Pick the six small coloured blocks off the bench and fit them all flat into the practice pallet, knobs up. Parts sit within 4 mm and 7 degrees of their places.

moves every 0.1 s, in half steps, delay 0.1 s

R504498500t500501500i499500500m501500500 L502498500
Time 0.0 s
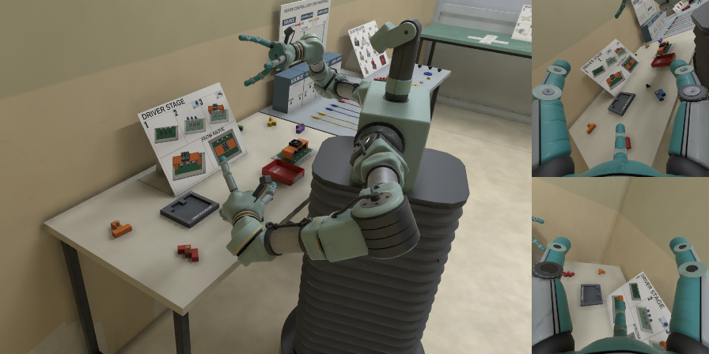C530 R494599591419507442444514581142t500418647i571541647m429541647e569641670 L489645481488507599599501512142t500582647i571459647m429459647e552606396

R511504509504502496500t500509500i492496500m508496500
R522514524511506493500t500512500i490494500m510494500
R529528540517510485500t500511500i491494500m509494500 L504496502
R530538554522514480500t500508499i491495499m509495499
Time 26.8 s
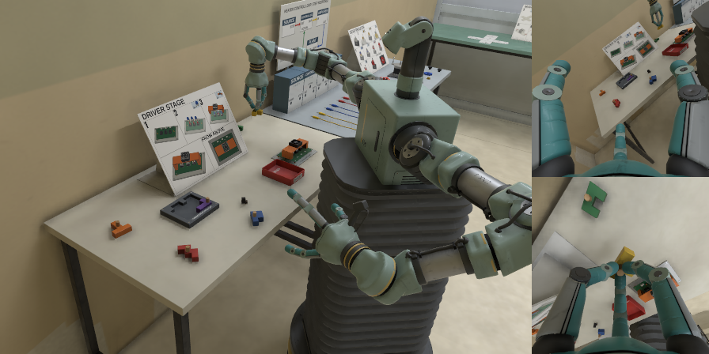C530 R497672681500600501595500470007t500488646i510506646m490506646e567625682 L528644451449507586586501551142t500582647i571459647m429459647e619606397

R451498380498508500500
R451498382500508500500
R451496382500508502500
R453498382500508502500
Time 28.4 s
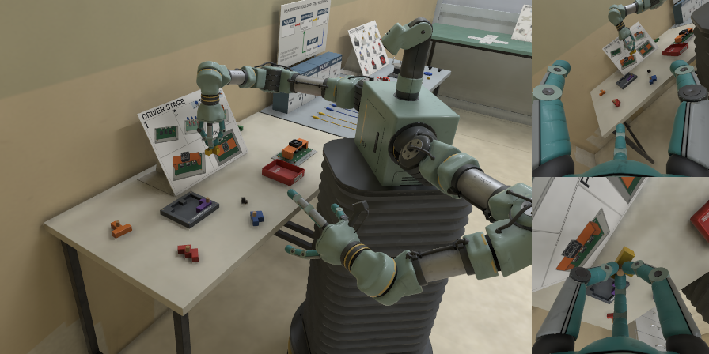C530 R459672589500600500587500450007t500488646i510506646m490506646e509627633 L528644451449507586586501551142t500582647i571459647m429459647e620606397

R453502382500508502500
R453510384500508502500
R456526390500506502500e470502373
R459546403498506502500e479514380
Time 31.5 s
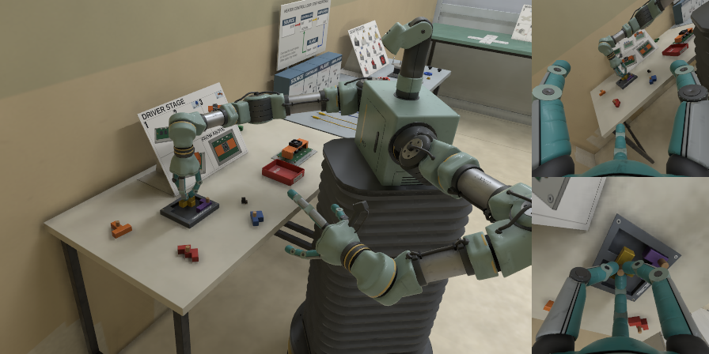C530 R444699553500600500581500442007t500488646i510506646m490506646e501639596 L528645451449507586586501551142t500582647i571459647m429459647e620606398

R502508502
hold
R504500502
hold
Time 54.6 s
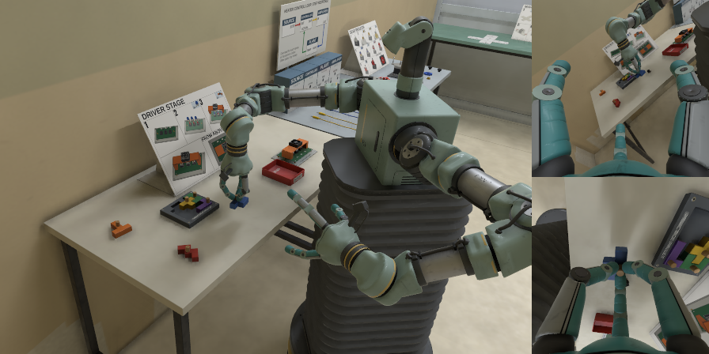C530 R484687538501600500443500582007t500488646i510506646m490506646e501635606 L528645451449507586586501551142t500582647i571459647m429459647e620606397

R445496506500576502500e500514480
R445498506500578502500e498506478
R445498506500578500500e498502476
R446496504500578500500e498496474
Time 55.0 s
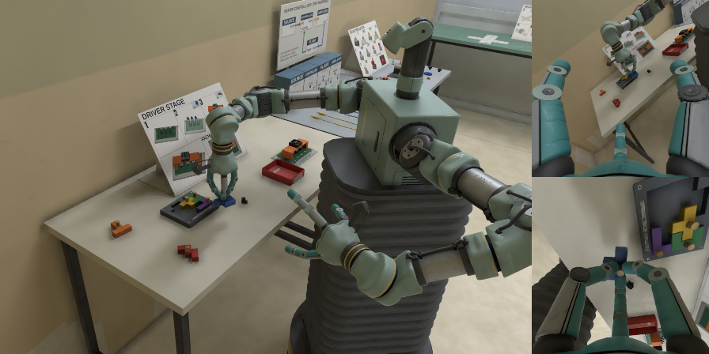C530 R474687539501600500489500599007t500488646i510506646m490506646e501637603 L528645451449507586586501551142t500582647i571459647m429459647e620606398

R446498504500576502500e496488472
R445498506500578502500
R445500506500578502500
R445502506500578500500e497488460
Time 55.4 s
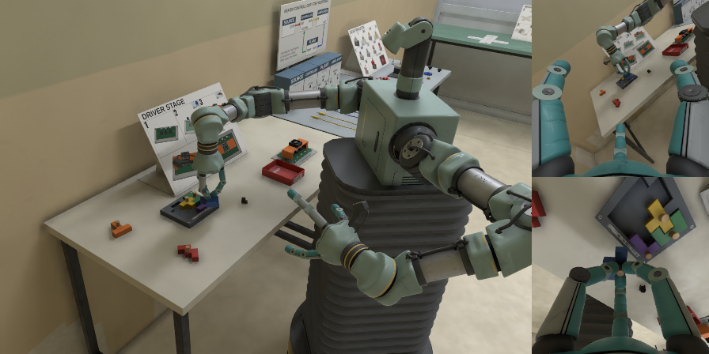C530 R463687539500600500538500592007t500488646i510506646m490506646e501635599 L528644451449507586586501551142t500582647i571459647m429459647e620606398

R447504506500572500500e499492458
R447504506500566502500
R454510504500552502500
R463514505500534502500
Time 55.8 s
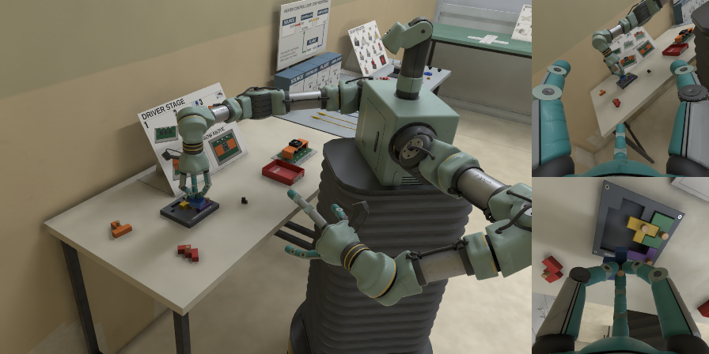C530 R452688540501600500577499564007t500488646i510506646m490506646e500634592 L528645451449507586586501551142t500582647i571459647m429459647e620606398

R478512504500516502500e500496468
R490506503e500494480
R498500502e499492488
hold
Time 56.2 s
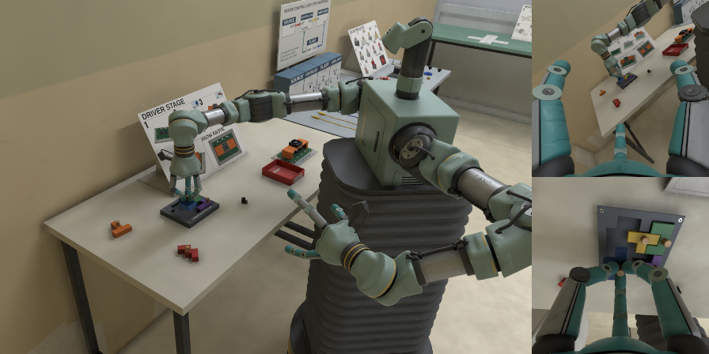C530 R447691540500600500586500552007t500488646i510506646m490506646e500633586 L528644451449507586586501551142t500582647i571459647m429459647e620606398

hold
hold
R502504504500506500500
R502512504500512500500
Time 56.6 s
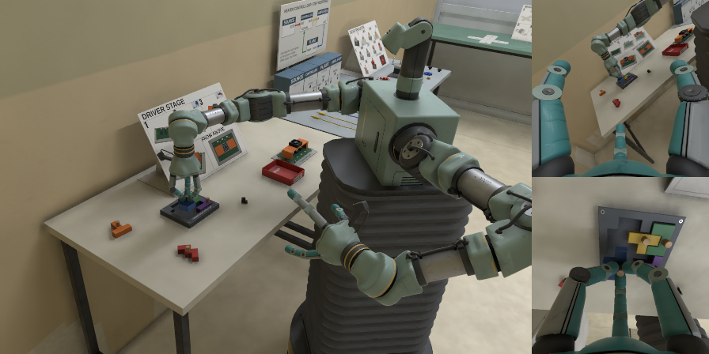C530 R447691540500600500586500552007t500488646i510506646m490506646e500633586 L528645451449507586586501551142t500582647i571459647m429459647e620606398

R504522502
R504524502
R504522502
R502518502
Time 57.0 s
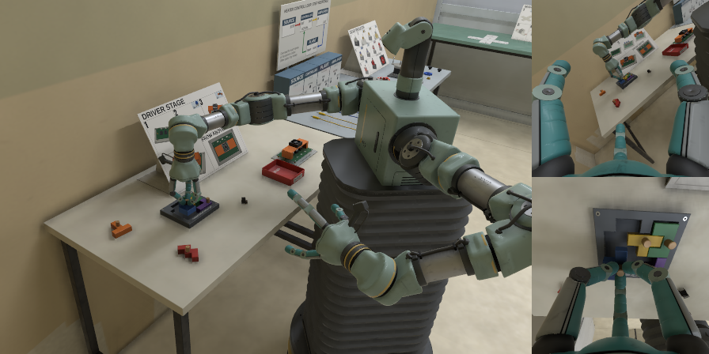C530 R446695540500600500588500547007t500488646i510506646m490506646e501635586 L528645451449507586586501551142t500582647i571459647m429459647e620606398

R502516502
R504516502
R504514502
R504512502
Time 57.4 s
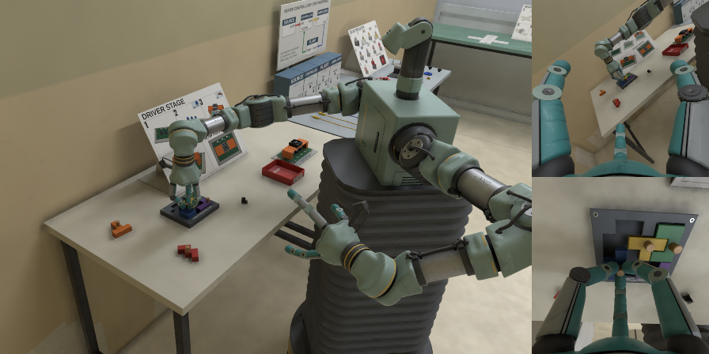C530 R447699540500600500588500547007t500488646i510506646m490506646e501637585 L528645451449507586586501551142t500582647i571459647m429459647e620606398

R502508502
hold
R504500502
hold
